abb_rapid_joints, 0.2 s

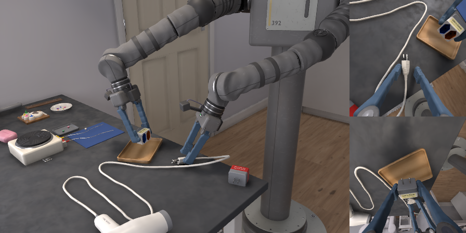R joints 90 -1 121 61 59 95 9, 615 -404 68, 6 35 -93, -99 14 -1, 48. L joints 69 -16 -88 34 -116 59 -26, 630 -231 28, 19 -42 -89, -85 -52 7, 38. Camera 1461 108 545, -84 -38 -39, -39 92 -5
T_ROB_R: MoveAbsJ [90.4,-1.3,121.2,61.1,59.3,94.9,8.8], vmax, fine, tool0;
T_ROB_R: g_MoveTo 48.2;
T_ROB_L: MoveAbsJ [68.6,-16.2,-88.3,33.9,-115.6,59.4,-25.8], vmax, fine, tool0;
T_ROB_L: g_MoveTo 38.0;

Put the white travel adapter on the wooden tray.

T_ROB_R: g_MoveTo 38.4;
T_ROB_L: MoveAbsJ [68.6,-16.3,-88.3,33.7,-115.5,59.5,-25.9], vmax, fine, tool0;
T_ROB_L: g_MoveTo 38.3;
